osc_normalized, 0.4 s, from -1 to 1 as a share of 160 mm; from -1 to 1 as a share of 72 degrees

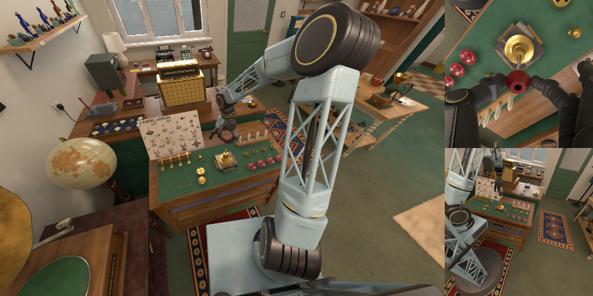R 655 77 249, -1 -1 -100, 57 82 -1, 36, tips 0 -32 176, 30 99 175, 0 28 177, -30 99 175. Base. Head -8 49. Camera 17 192 909, 65 -9 -75, -14 -99 0

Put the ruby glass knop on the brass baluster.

[-0.033, 0.020, -0.028, 0.000, 0.000, 0.000, 0.72, 0.000, 0.000, 0.000, 0.000, 0.000, 0.000, 0.000, 0.000, 0.000, 0.000, 0.000, 0.000, 0.000, 0.000, 0.000, 0.000, 0.000]
